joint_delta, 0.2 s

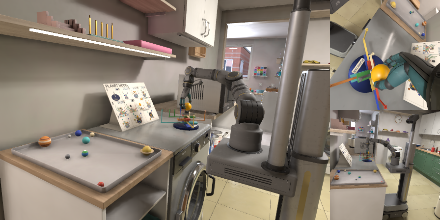R joints 70 59 73 58 -41 92 -85, 457 -282 146, -13 -36 -93, 31 87 -38, 46, tips 12 10 104, 18 69 105, 3 69 105. Torso joints 526. Base. Camera -15 919 348, 46 -87 -18, -88 -47 5

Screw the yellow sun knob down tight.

R546436453581539360868485t502513499i499489499m500495499 B500500500
